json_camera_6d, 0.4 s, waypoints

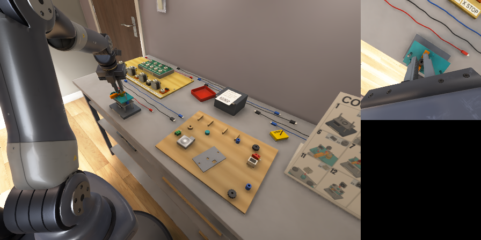R -291 -151 777, -1 55 84, 100 -5 4, 14. Base. Camera 522, 0 -74 -67
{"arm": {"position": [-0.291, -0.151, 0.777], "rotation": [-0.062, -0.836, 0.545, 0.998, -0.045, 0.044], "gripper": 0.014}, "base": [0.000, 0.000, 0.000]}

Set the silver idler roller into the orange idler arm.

{"arm": {"position": [-0.292, -0.146, 0.782], "rotation": [-0.062, -0.837, 0.544, 0.998, -0.045, 0.044], "gripper": 0.007}, "base": [0.000, 0.000, 0.000]}
